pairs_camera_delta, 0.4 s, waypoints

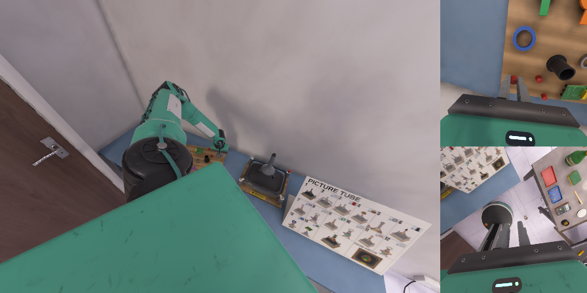R 493 298 137, 1 68 73, 65 55 -52, 18. L 2 60 1035, 4 56 83, -97 -17 16, 15. Base. Head 59 47. Camera 843, 0 -68 -73

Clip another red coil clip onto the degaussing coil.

R: position x=+1 y=+0 z=+0 rotation rx=+0.1 ry=+0.0 rz=+0.0 | L: position x=+140 y=-20 z=-72 rotation rx=-0.1 ry=-6.9 rz=-7.0 grip=-15 | base forward=+0 left=+0 turn_left=+0.0 | head pan=-0.2 tilt=+0.0
